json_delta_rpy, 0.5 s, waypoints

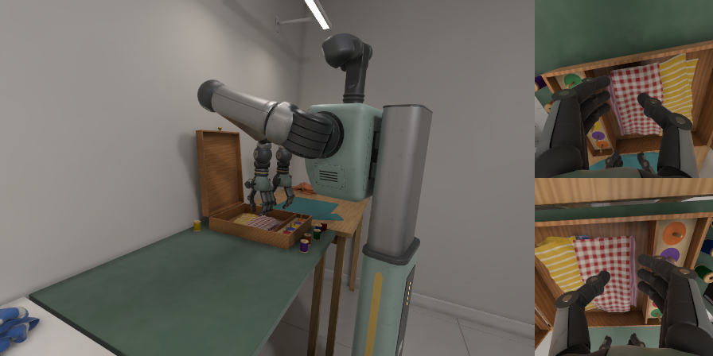R 430 -164 115, 0 1 -100, -97 -26 0, 39, tips 0 -30 145, 23 28 146, 0 28 146, -23 28 146. L 405 21 124, 0 2 -100, 100 -2 0, 40, tips 0 30 145, 23 -28 147, 0 -28 146, -23 -28 147. Base. Camera -283 826 437, 62 -77 -16, -77 -64 5

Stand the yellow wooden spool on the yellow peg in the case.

{"right": {"position": {"x": -6.6, "y": -6.1, "z": 22.2}, "rotation": {"roll": -0.3, "pitch": 0.1, "yaw": 7.8}, "thumb": {"thumb_x": 0.0, "thumb_y": -0.3, "thumb_z": -0.1}, "index": {"index_x": 0.0, "index_y": 0.2, "index_z": -0.1}, "middle": {"middle_x": 0.0, "middle_y": 0.2, "middle_z": -0.1}, "ring": {"ring_x": 0.0, "ring_y": 0.2, "ring_z": -0.1}}, "left": {"position": {"x": 33.7, "y": 61.6, "z": 18.6}, "rotation": {"roll": 7.9, "pitch": -1.8, "yaw": -32.1}, "grip": 0.32, "thumb": {"thumb_x": 0.0, "thumb_y": 0.2, "thumb_z": -0.1}, "index": {"index_x": 0.0, "index_y": 0.2, "index_z": -0.1}, "middle": {"middle_x": 0.0, "middle_y": -0.2, "middle_z": -0.1}, "ring": {"ring_x": 0.0, "ring_y": -0.2, "ring_z": -0.1}}, "base": {"forward": 0.0, "left": -0.1, "turn_left": 0.0}}
